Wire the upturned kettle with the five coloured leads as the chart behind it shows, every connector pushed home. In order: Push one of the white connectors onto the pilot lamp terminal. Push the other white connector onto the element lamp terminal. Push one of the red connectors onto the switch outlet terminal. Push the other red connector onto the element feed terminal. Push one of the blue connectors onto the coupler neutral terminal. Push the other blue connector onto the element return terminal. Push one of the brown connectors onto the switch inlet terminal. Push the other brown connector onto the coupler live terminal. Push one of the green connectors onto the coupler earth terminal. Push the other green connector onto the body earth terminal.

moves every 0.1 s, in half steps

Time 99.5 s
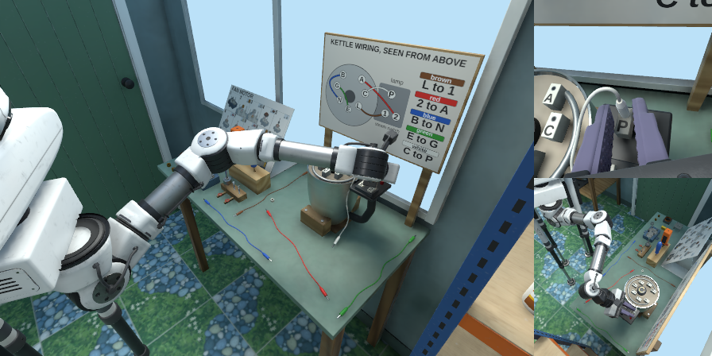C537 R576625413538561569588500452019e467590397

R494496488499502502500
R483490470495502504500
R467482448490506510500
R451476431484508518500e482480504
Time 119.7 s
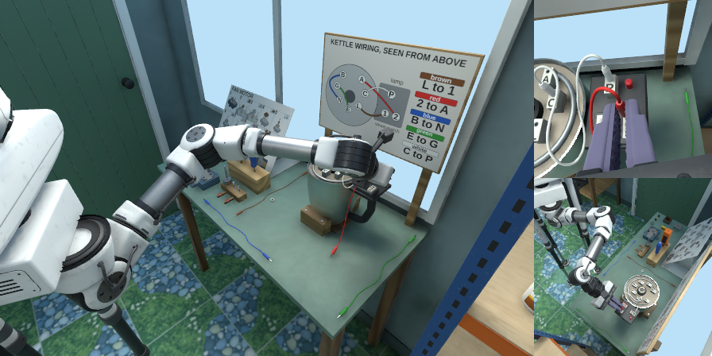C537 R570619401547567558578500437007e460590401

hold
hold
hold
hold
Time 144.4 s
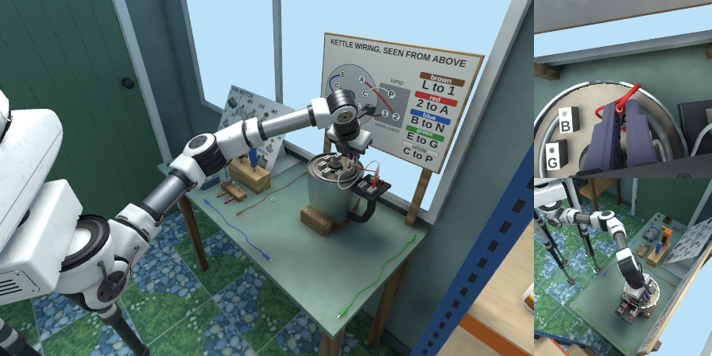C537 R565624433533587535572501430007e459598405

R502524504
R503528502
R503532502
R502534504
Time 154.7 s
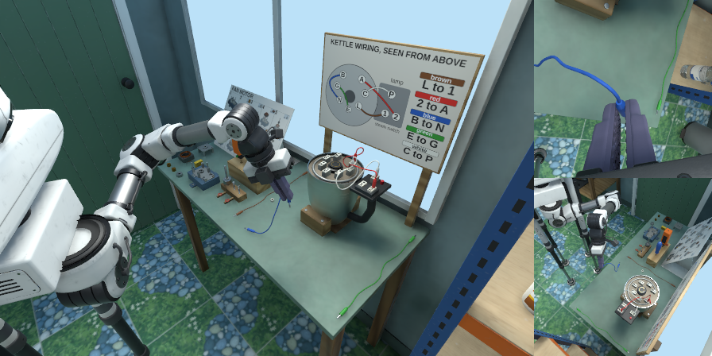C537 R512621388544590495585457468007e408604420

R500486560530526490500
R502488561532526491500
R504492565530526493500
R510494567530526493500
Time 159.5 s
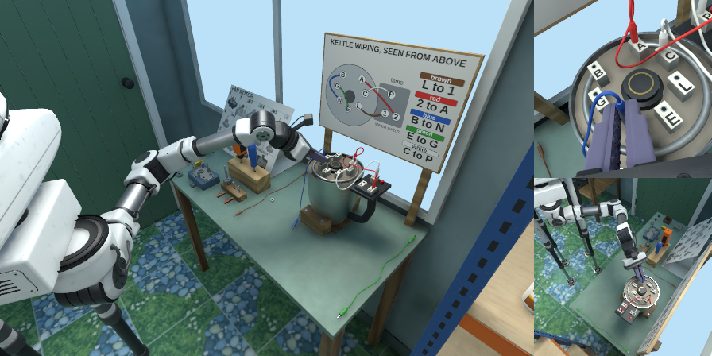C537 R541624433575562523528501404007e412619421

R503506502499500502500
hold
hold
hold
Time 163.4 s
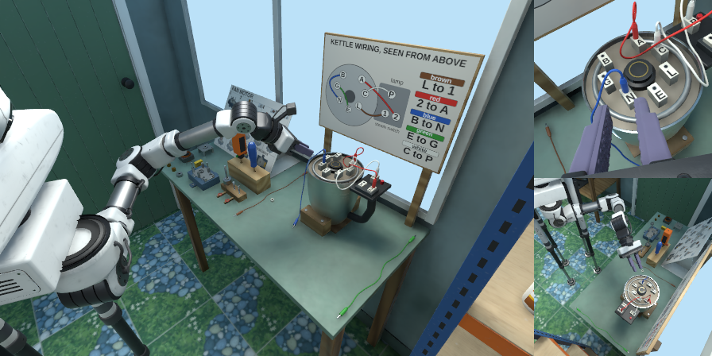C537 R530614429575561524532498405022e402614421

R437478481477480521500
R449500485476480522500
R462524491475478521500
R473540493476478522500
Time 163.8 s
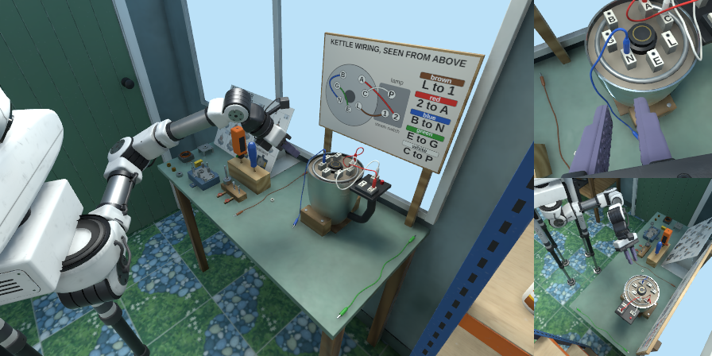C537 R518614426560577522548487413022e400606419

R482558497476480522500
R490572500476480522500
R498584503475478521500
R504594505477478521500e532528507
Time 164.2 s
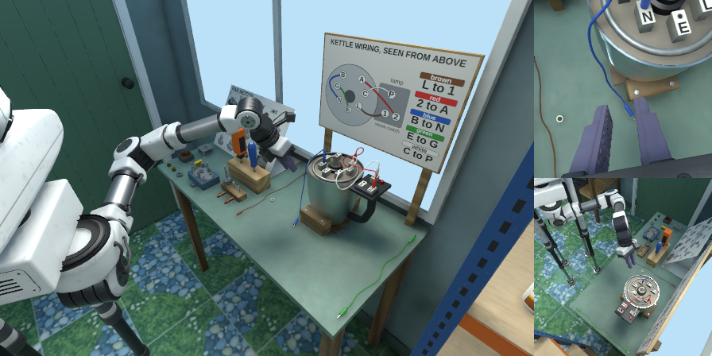C537 R516627426547587517561482423022e404606420

R508602506477480521500
R512606507477480521500
R514602508478480519500
R515594504480482517500
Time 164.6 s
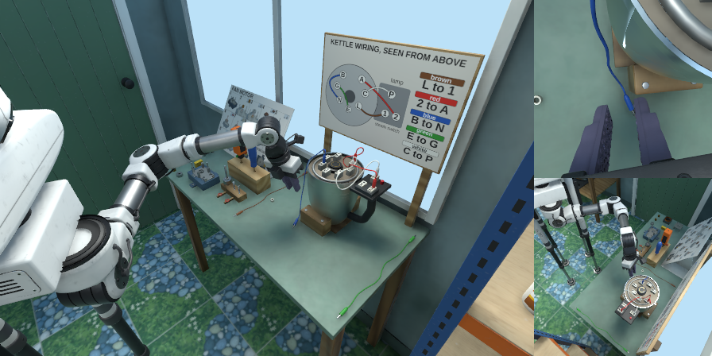C537 R519651427530595507575481437022e412613421

R513584502481484516500
R512572501484486515500
R509558502486488512500
R507542498490490510500
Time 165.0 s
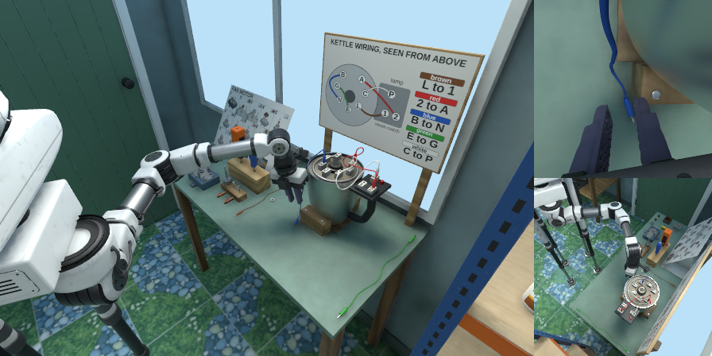C537 R520663427522598498582481446022e418619421

R507536500
R509528502497496508500
hold
hold
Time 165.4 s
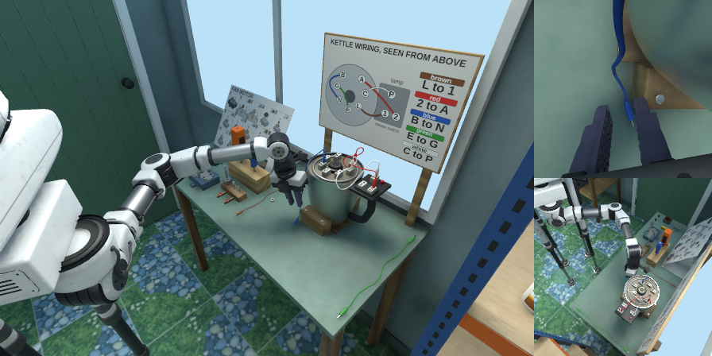C537 R520666427523597497583479448022e417621421

R498512496508496513497
R490514490516492515497
R487512478525490513500
R489508472526492509500
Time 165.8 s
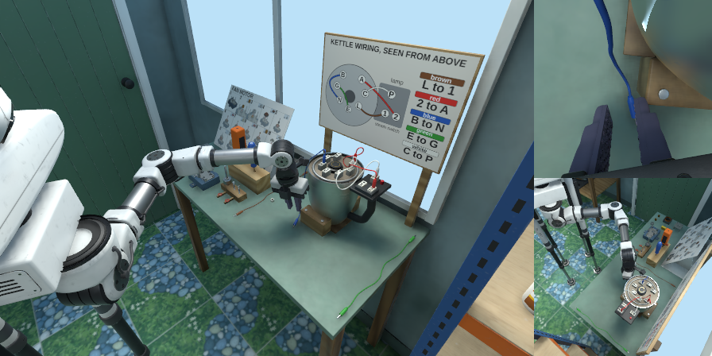C537 R519668424516598511586491450022e419618421

R496510465519496504500
R502514464510498503500
R503510475504500501497
hold
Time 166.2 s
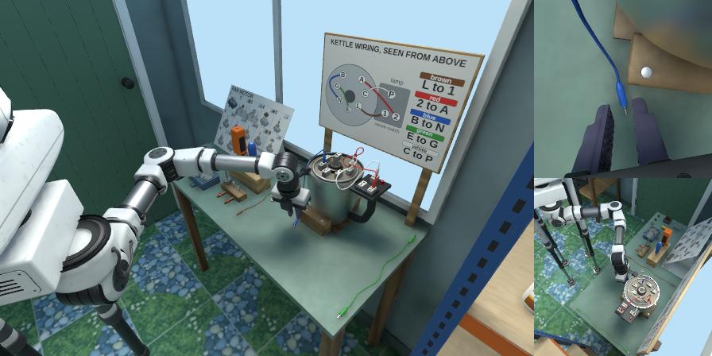C537 R519670418514597518587496451019e421615421

hold
hold
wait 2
R500518500497498500500
R500536500
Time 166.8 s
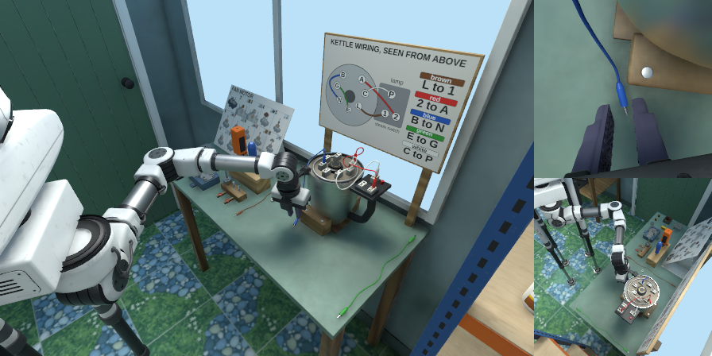C537 R518671419514597517587496451019e421616421

R500544503499498502500e504530501
R502538504499498502500
R502532504
R502524501
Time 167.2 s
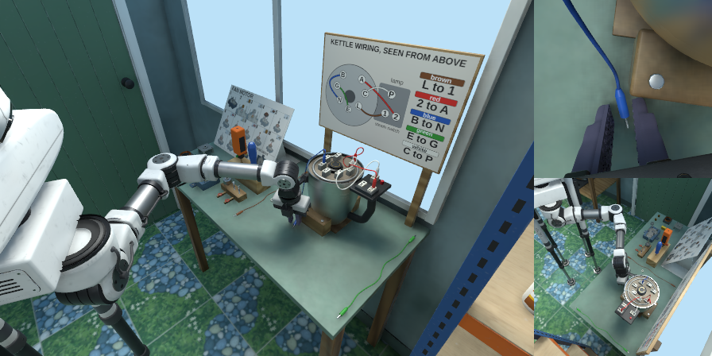C537 R519679419513598516588496453019e421621421

R502512501
hold
hold
R500500500500500500481
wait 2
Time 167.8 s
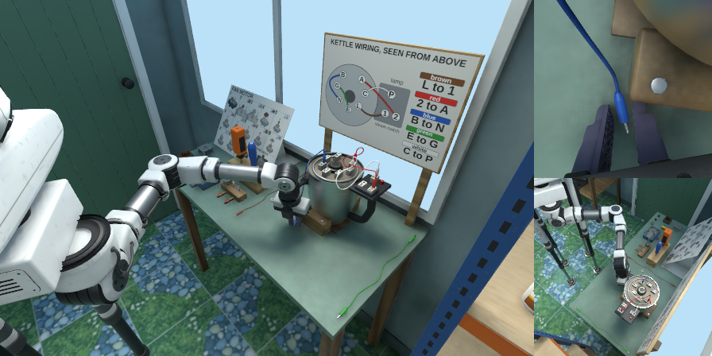C537 R519681419513598516588496453019e421622421

hold
hold
hold
R498500499
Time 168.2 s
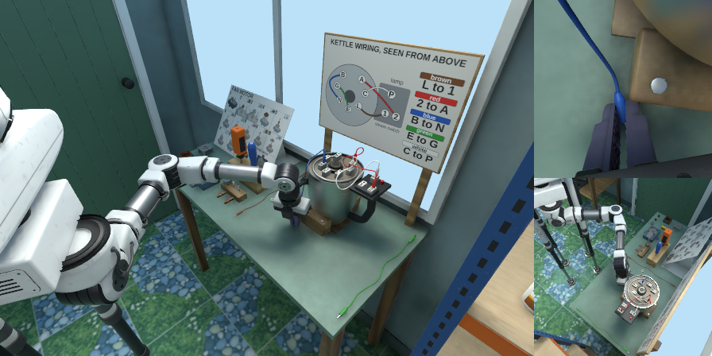C537 R519681419513598516588496453008e421622421

R493494492504504498500
R488490483506508495500
R484488478512514491500
R485490476516518489500
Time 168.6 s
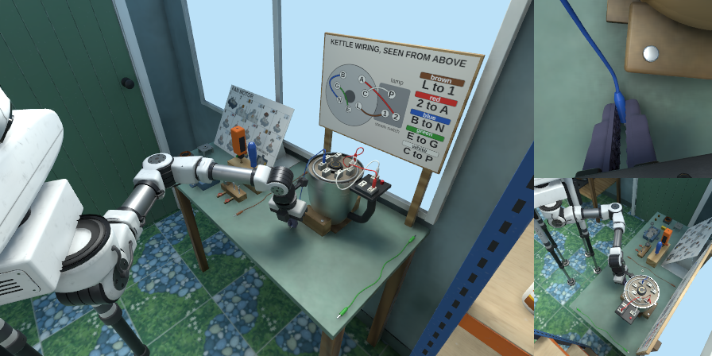C537 R516679416519596521584495446008e418621421

R485494479518520489500
R485496479517520488500
R487500480517518488500
R487502480513516490500
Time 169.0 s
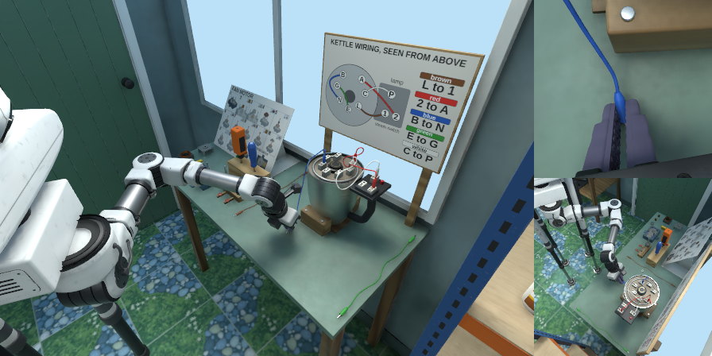C537 R514678412530591530576496435008e410620421

R489506482510512493500
R489506484506508495515
R493504490
hold
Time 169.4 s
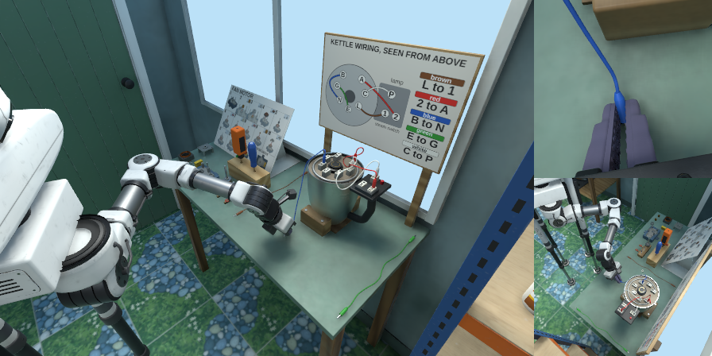C537 R512679409535588531572496431008e406621421

hold
hold
hold
R498498499
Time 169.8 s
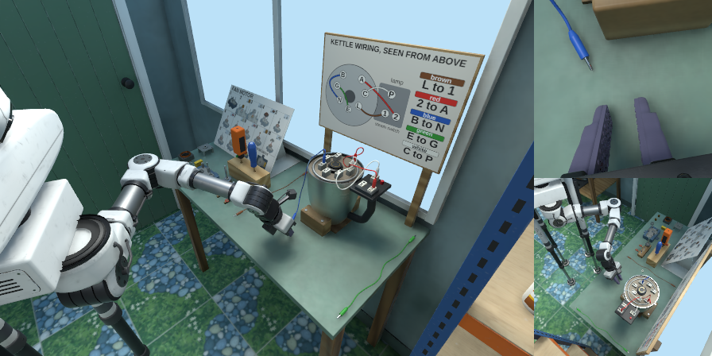C537 R512679409535589531573496431023e406621421

R495488496498502503500
R492476494493504510500
R492472494487506518500
R495472494482508524500
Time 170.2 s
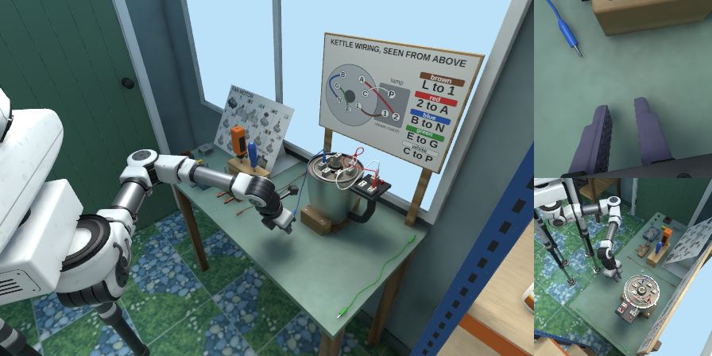C537 R510674408528593525571498429023e407617421

R496474495479510529500
R496474495477512528500
R497474498479510525500
R497476498482508521500
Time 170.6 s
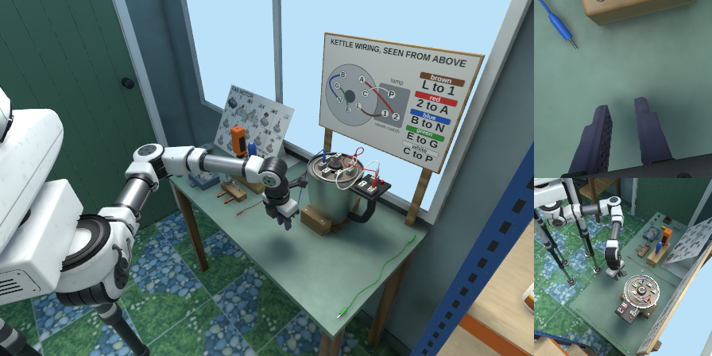C537 R510669407511599509566499424023e414613421

R500476497487506518500
R500480497490506513500
R500488500
hold
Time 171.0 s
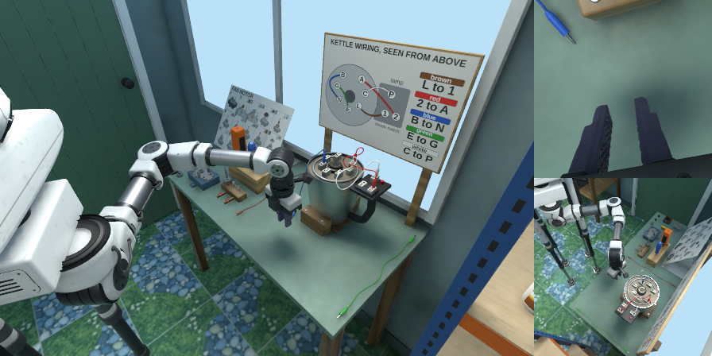C537 R509666407504600503563500422023e418610421

hold
R500500500
R500500503497498500500
R499500514494494501500
R497500530489488502500
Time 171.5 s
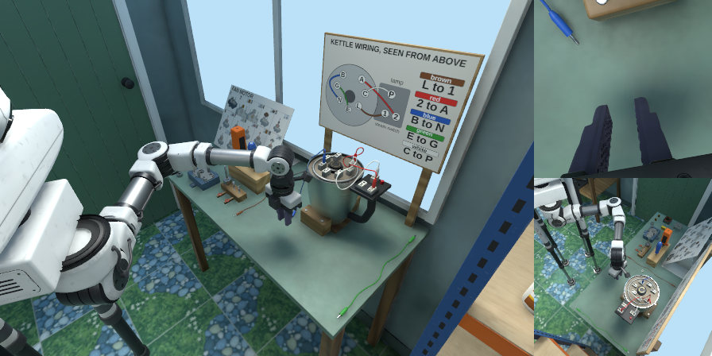C537 R509666408503600501564499423023e418611421

R493500542482480501500
R490502550476476502500
R489502552476474502500
R492500551476474502500
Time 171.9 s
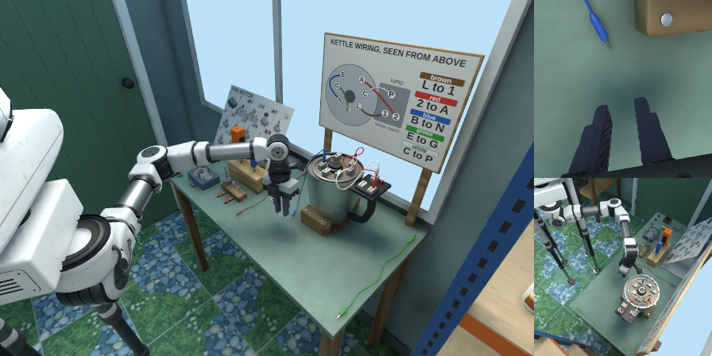C537 R508666418503599487575489435023e416614421

R497496548474472501500
R503494547473472503500
R509494544475472504500
R516494539476474502500
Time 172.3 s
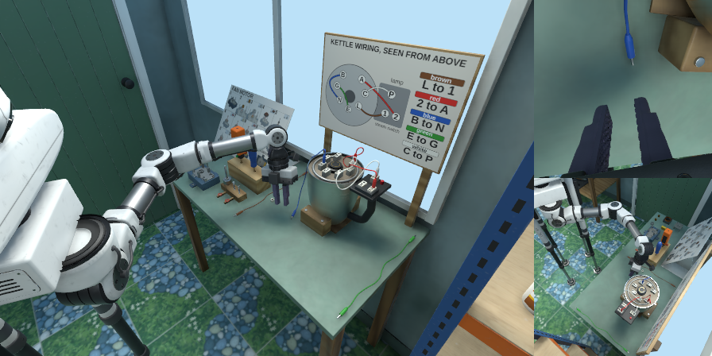C537 R509665428506594468588480457023e418618421

R522494534476474502500
R525496531476474502500
R526502522479476502500
R522508514482478501500
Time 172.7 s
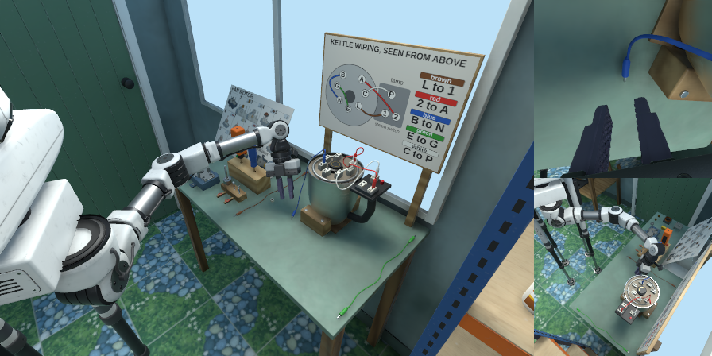C537 R513664434511589455594476474023e425620420

R518512506484482501500
R512514501489488502500
R506510499494494501500
R503504500
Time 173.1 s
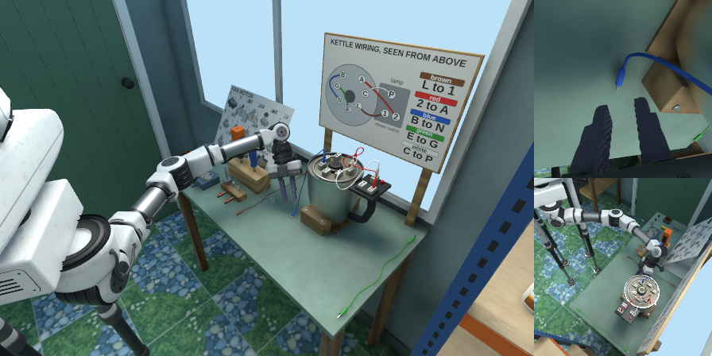C537 R515667434514585449596475486023e428623420

hold
hold
R503520490500504500500
R506538482500508503500
R510550483500508503500
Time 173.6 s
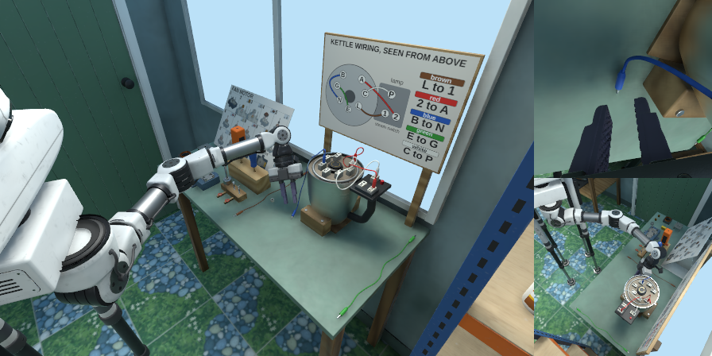C537 R516669433513585449596475484023e429625419

R511548488
R508540493500502500500
R506528495
R504516498
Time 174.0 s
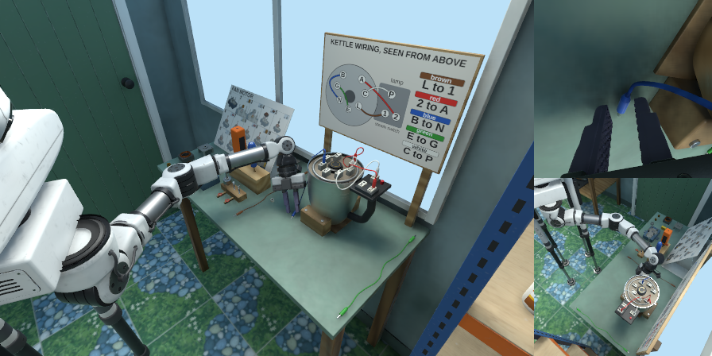C537 R518678431511585449595476481023e431629419

hold
hold
R500502500500500500478
hold
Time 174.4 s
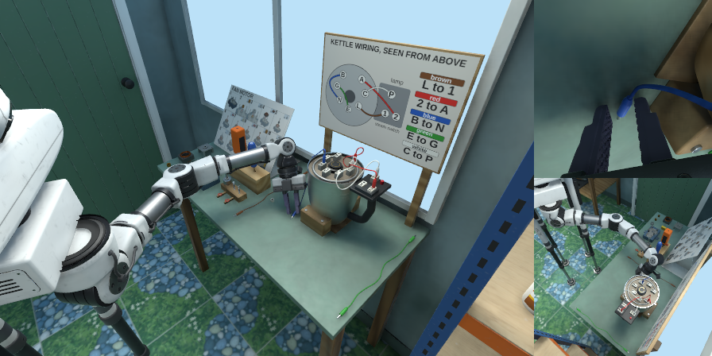C537 R518679430511585449595476481022e432629419

hold
hold
hold
hold
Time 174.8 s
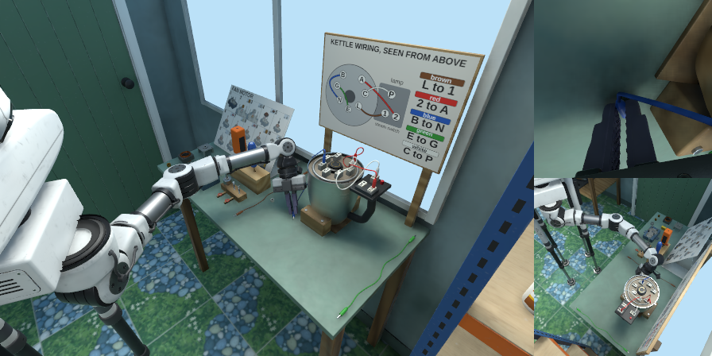C537 R518680430511585449595476481008e432629419

hold
hold
R495482506507500498500
R489464514515502496500
R483442527525502493500
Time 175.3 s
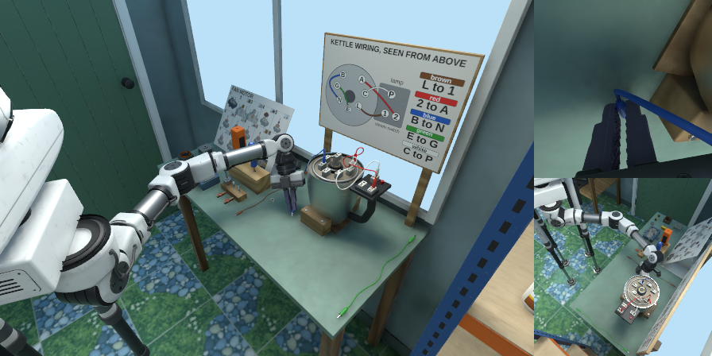C537 R517675432512588455595476478008e429627419

R482432534532504491500
R483418540536504492500
R486412539536504492500
R491406536536504492500
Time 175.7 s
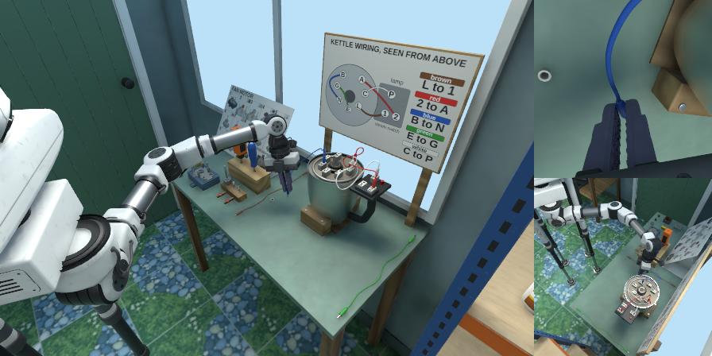C537 R513658440517596477592477470008e421615421

R497402530537506490500
R505398524537506490500
R511398518536504492500
R519396512536504492500
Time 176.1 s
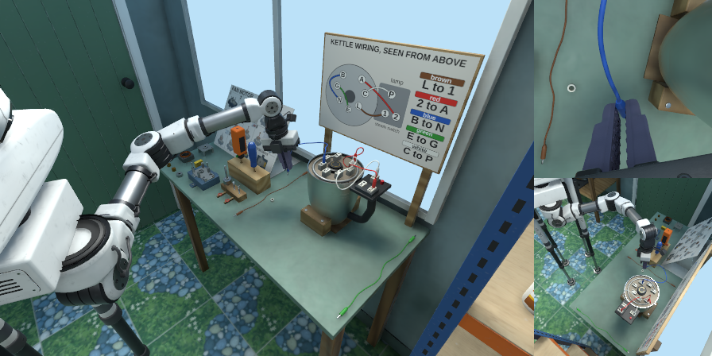C537 R514640445522598499590479462008e417602419

R528398506537504490500
R537400497537504490500
R543404492537504490500
R552410487536504492500
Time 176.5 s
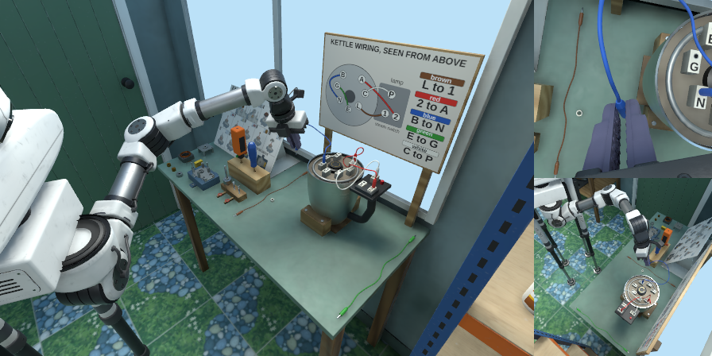C537 R522617445529592526587485454008e419589416

R558418486536504489500e538476486
R566432482536504489500e549496491
R572448481537504490500e552508494
R578468483537504490500e554502491
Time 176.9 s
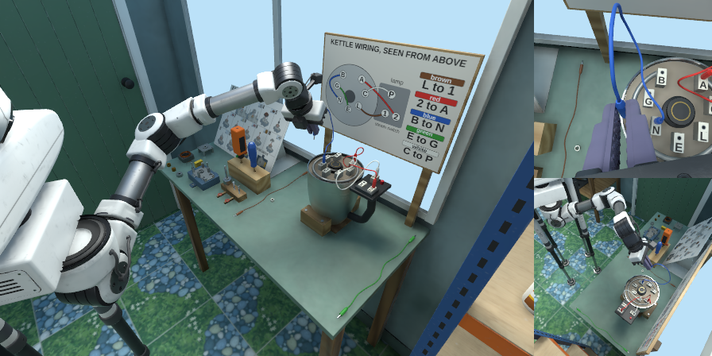C537 R534605441535582545585491449008e428586413

R580492487537504490500
R576522499533504492500
R567544507529504491500
R550556517522504494500
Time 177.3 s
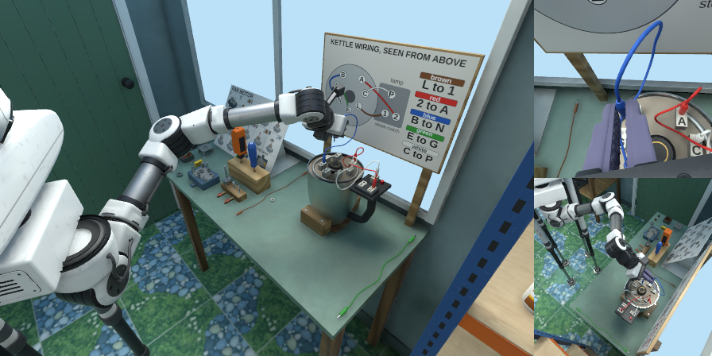C537 R551609441542566563584499445008e437588411

R535558521516502495500
R521550518
R515540514
R507522510500500500500
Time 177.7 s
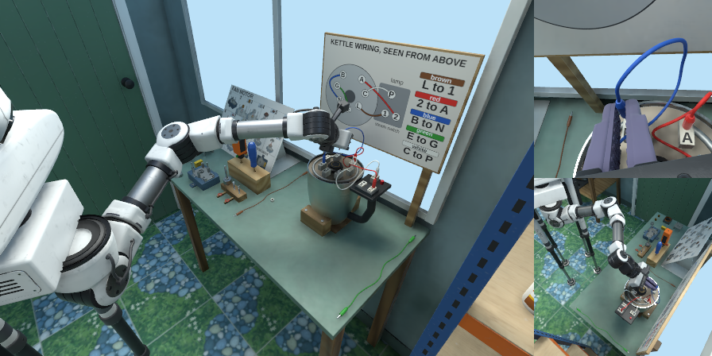C537 R555618444543562566583501444008e440592412

R502510504
hold
hold
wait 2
R500502500503500500500
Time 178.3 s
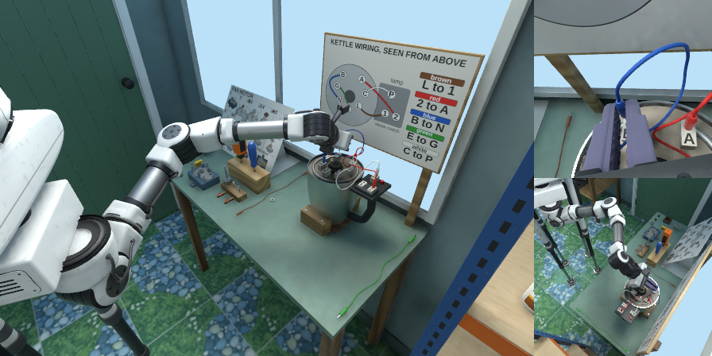C537 R555619444543562566583501444008e440593412

R500506500
R500508500503500500500
R499506502503500500500
R499506502
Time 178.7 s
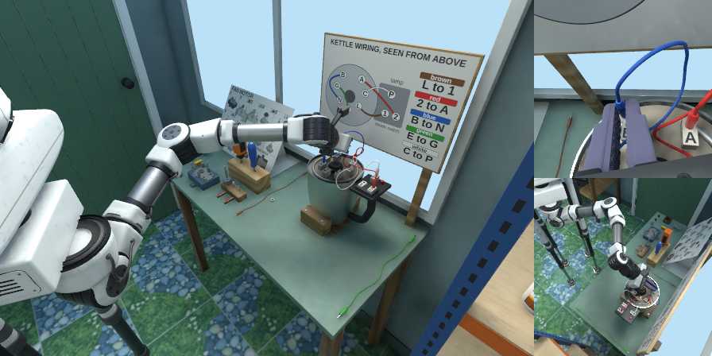C537 R555620445544560567583502444008e440594413

R500508500
R500510500
R500510500
R500510500
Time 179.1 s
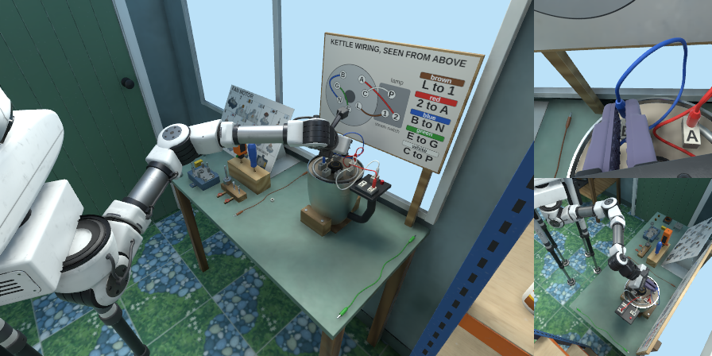C537 R555622444544560567583502444008e440594413

R500510500
R500514500
R499516502
R500520503
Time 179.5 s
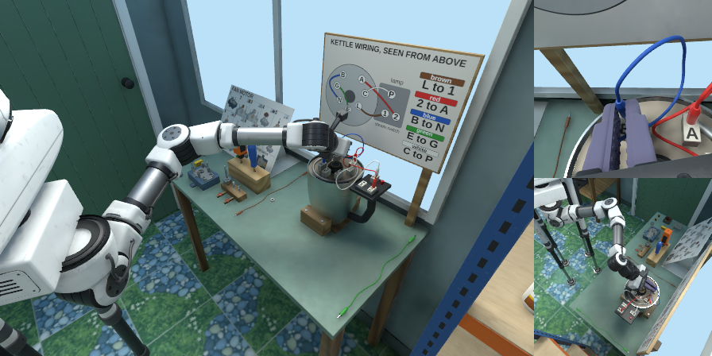C537 R555623444544559568583502444007e439595413

R500522503
R500522503
R500526503
R500530503
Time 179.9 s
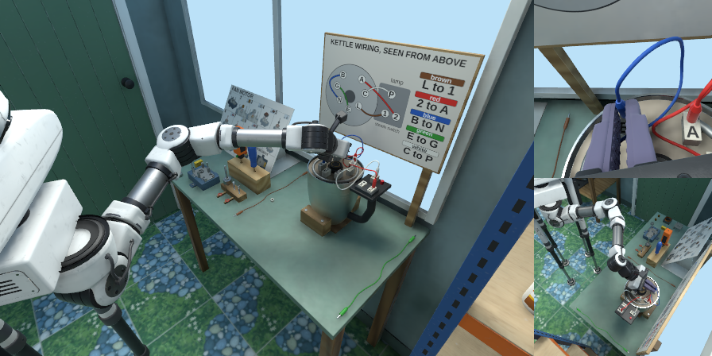C537 R555624444545558568583501444007e439595413

R500534503e505518504
R500538503
R500542503
R500540503
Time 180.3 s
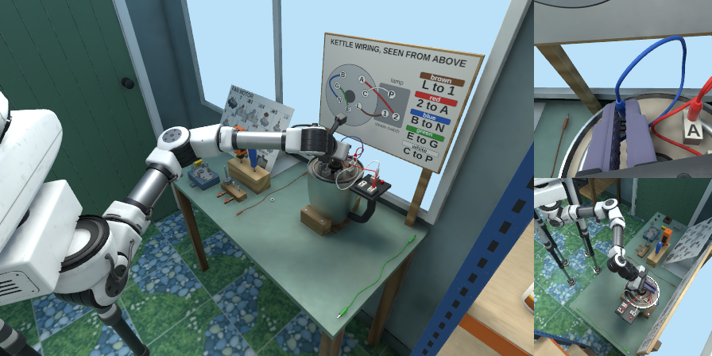C537 R555625444545557569583501444007e439597414

R500544503
R500550503
R500554503
R505506504499500502500
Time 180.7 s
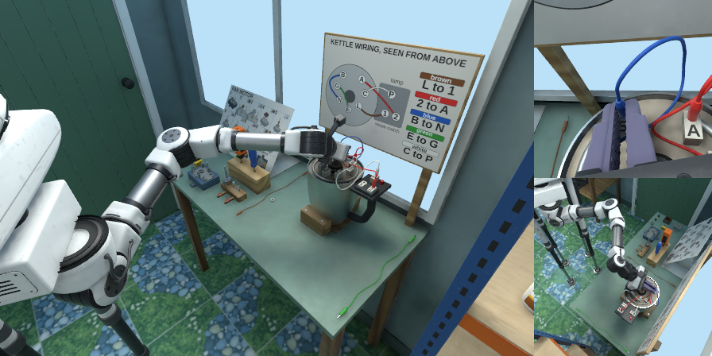C537 R555625444546555569583501444008e439597414

hold
R503506502
hold
hold
hold
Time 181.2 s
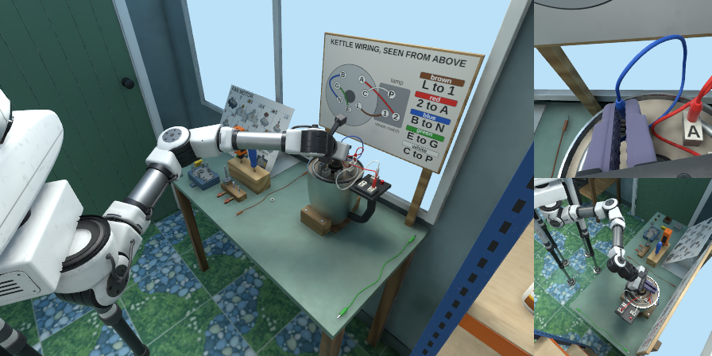C537 R555625444546556569583501444007e439597414

R502502501500500500500
hold
hold
hold
R500500500
hold
hold
hold
R500500500500500500512
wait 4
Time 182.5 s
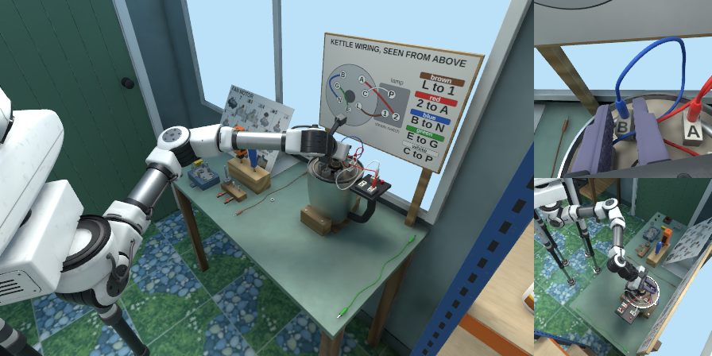C537 R555625444546556569583501444019e439596414

hold
R500500500500500500503
R496492492499500502500
R485478479496500502500
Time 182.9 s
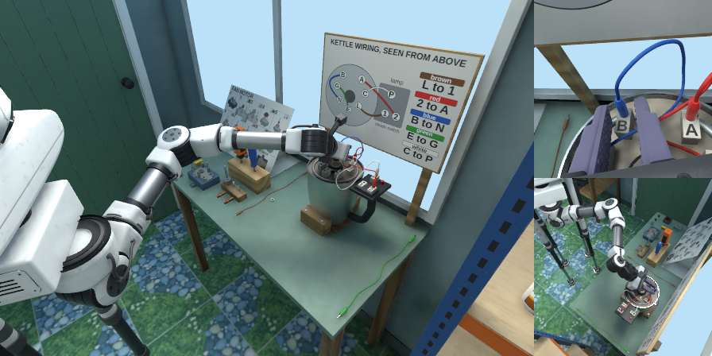C537 R555624443545557569583502444022e439596414

R476458462491502508500
R465442449485504514500
R457434443478504519500
R453436443473504523500e496478492
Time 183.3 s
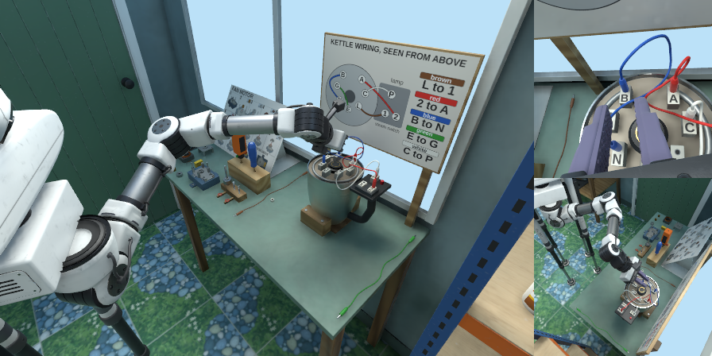C537 R547612433541568561582503442022e436588412

R451448449471504526500e505496496
R448466459468506526500e504498498
R446484472468506526500
R440498483470504527500
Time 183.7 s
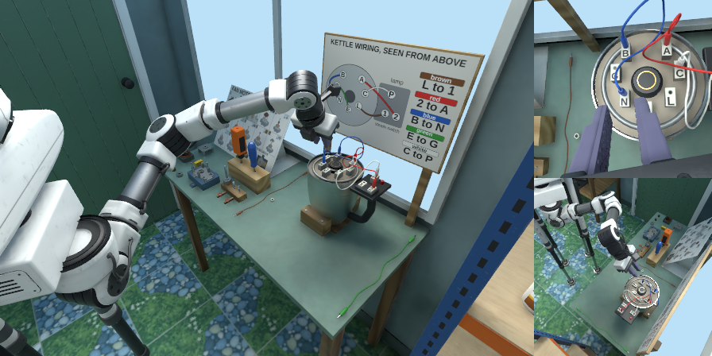C537 R537606426529586543578504438022e436587411

R439514492470504527500e486494502
R436528500470504527500e481502506
R430542508470504527500
R425556514470504527500
